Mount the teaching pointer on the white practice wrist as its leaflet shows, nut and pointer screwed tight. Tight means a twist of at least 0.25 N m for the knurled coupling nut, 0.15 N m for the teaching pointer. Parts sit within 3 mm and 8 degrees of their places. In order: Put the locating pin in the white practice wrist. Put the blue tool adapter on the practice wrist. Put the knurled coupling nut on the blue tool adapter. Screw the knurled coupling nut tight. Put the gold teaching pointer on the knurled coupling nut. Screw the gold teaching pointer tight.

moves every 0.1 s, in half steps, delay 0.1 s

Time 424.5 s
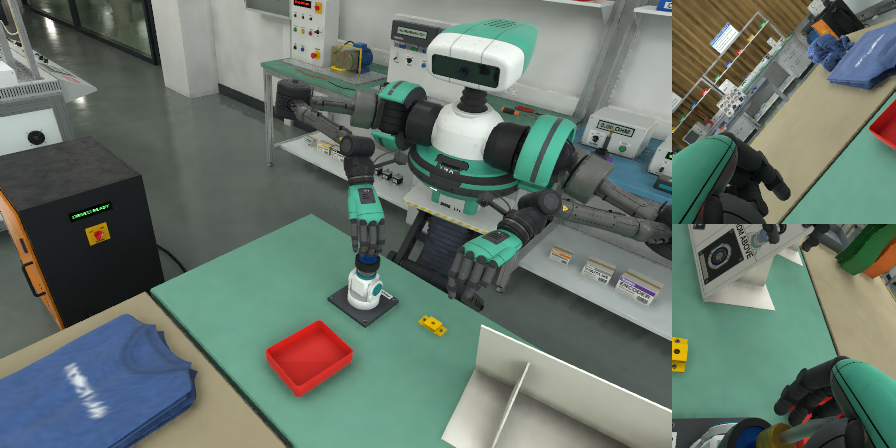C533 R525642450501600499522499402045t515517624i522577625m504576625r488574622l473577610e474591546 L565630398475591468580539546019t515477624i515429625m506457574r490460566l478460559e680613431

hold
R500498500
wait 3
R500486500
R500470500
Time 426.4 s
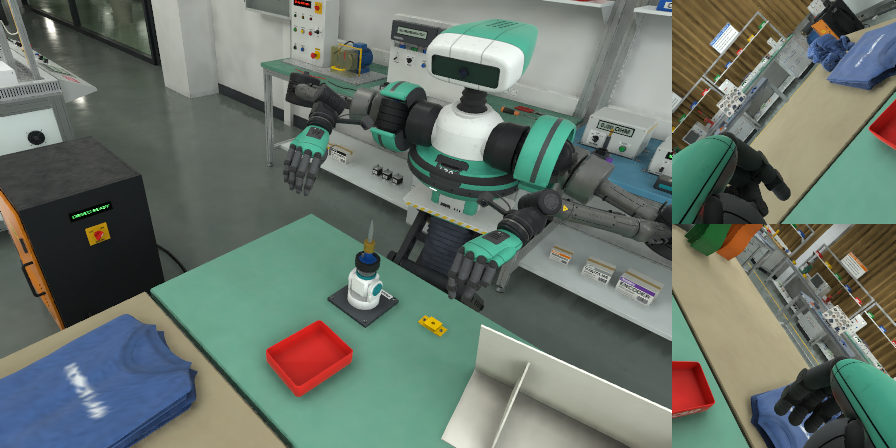C533 R485614464478593469480465408045t515516624i521577625m504577625r488577622l473579610e478594580 L565630398475591468580539546019t515477624i515429625m506457574r490460566l478460559e680613431

R439508521496520501500
R460510513494514501500
R479508506
hold
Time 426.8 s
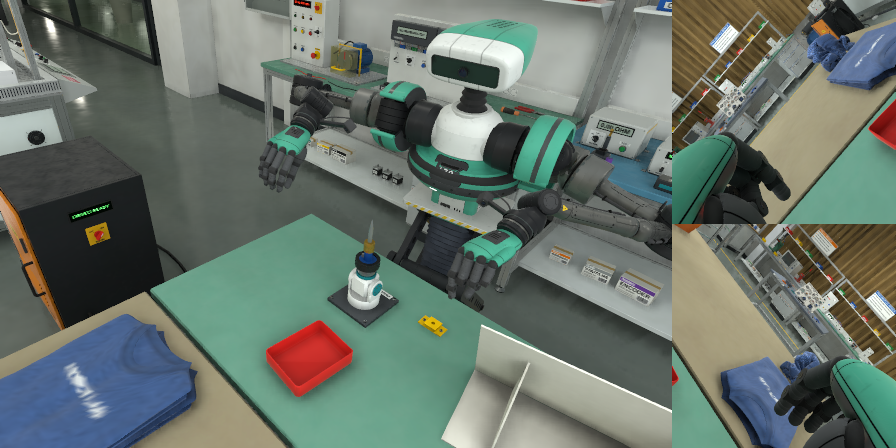C533 R473615468473591469469462413045t515516624i521577625m504577625r488577622l473579610e481597586 L565630398475591468580539546019t515477624i515429625m506457574r490460566l478460559e680613431

hold
hold
hold
hold
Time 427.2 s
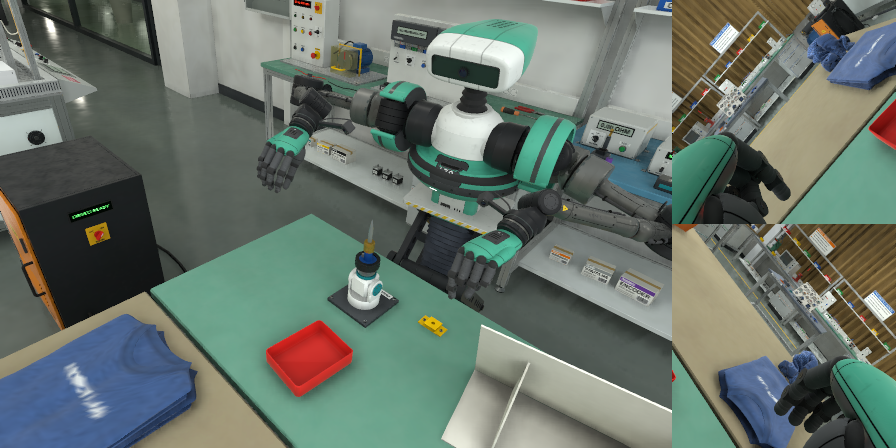C533 R472616468473591469469462413045t515516624i521577625m504577625r488577622l473579610e481597587 L565630398475591468580539546019t515477624i515429625m506457574r490460566l478460559e680613431

hold
hold
hold
hold
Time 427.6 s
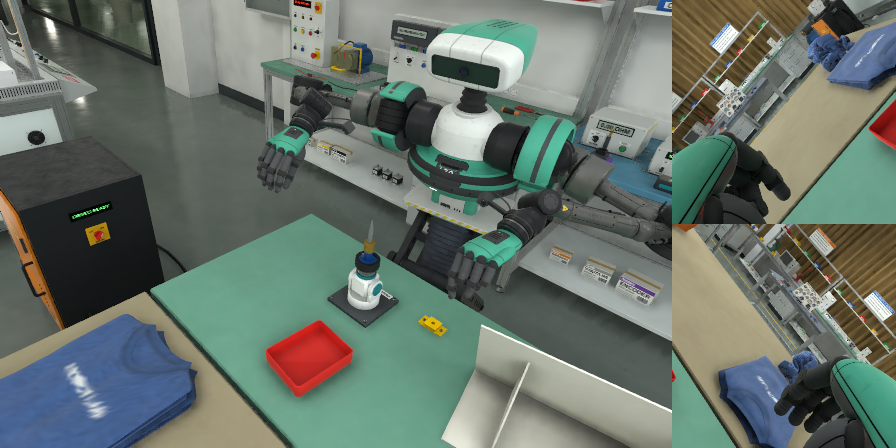C533 R472616468473591469469462413045t515516624i521577625m504577625r488577622l473579610e481597587 L565630398475591468580539546019t515477624i515429625m506457574r490460566l478460559e680613431

done
